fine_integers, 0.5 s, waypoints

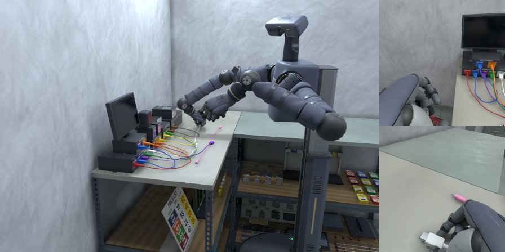R 503 -463 20, 2 -50 -87, -100 -5 0, 6, tips 16 31 124, 16 59 126, 6 44 70, -10 40 62, -21 39 56. L 400 360 288, 17 -47 -86, -94 -34 0, 15, tips 17 -26 106, 17 -69 108, 6 -43 74, -10 -40 66, -21 -40 59. Base. Camera 358 1631 636, 10 -95 -29, -99 -10 0
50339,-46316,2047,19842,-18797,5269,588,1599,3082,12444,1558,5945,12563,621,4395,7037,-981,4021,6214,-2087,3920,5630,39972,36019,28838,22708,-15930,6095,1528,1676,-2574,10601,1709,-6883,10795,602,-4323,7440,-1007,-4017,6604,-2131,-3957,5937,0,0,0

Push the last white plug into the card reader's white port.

51342,-44301,6709,23023,-15593,6028,0,1592,3871,12251,1686,5264,12374,628,4409,6465,-970,4107,5853,-2065,4023,5264,39939,36026,28859,22708,-15933,6101,1535,1671,-2570,10601,1668,-6898,10784,602,-4317,7456,-1010,-4022,6620,-2104,-3958,5937,1,0,-4
